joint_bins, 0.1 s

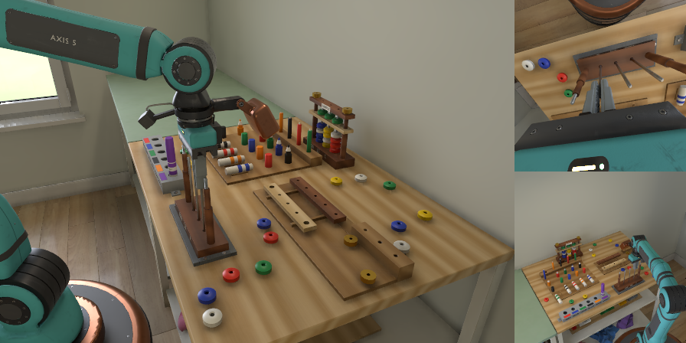R joints 33 -17 121 0 76 -22, 406 -225 906, 0 1 -100, 19 98 1, 5. Base. Camera 134 -838 1258, 49 74 -45, 83 -56 -1

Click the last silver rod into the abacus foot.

128 128 129 128 127 128 0 128 128 128
